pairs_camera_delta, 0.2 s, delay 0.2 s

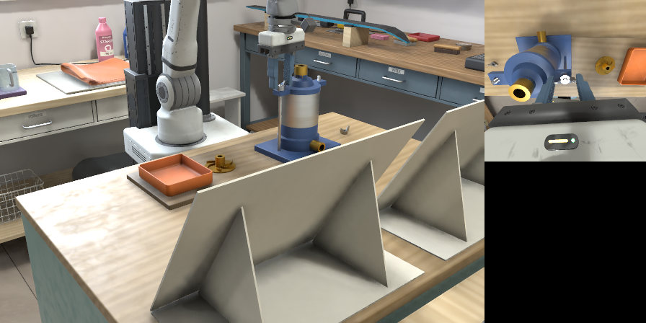R 92 -191 1277, 0 92 40, -73 27 -62, 39. Camera 532, 0 -92 -39

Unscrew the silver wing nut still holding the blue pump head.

position x=+0 y=-1 z=+0 rotation rx=-0.1 ry=-24.5 rz=-10.5 grip=-12
